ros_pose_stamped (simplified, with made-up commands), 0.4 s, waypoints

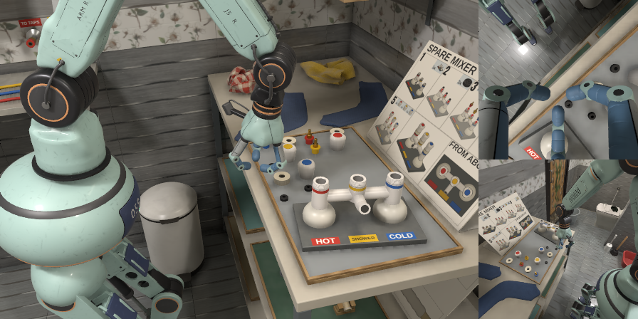R 362 -3 103, -18 13 -97, 87 48 -10, 25, tips 0 -20 133, 18 10 133, -18 10 132. Base. Camera 366 -806 645, -4 84 -54, 100 1 -6
pose: {position: {x: 0.3620, y: -0.0028, z: 0.1027}, orientation: {x: -0.512, y: -0.852, z: -0.008, w: 0.113}}
gripper: {position: 0.0247}
thumb: {thumb_x: 0.0000, thumb_y: -0.0205, thumb_z: 0.1326}
index: {index_x: 0.0176, index_y: 0.0101, index_z: 0.1326}
middle: {middle_x: -0.0175, middle_y: 0.0100, middle_z: 0.1325}
base: {forward: 0.0000, left: 0.0000, turn_left: 0.000}

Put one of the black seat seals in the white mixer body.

pose: {position: {x: 0.3977, y: 0.1089, z: 0.0705}, orientation: {x: -0.312, y: -0.950, z: 0.003, w: 0.012}}
gripper: {position: 0.0249}
thumb: {thumb_x: 0.0000, thumb_y: -0.0205, thumb_z: 0.1327}
index: {index_x: 0.0182, index_y: 0.0102, index_z: 0.1325}
middle: {middle_x: -0.0173, middle_y: 0.0102, middle_z: 0.1325}
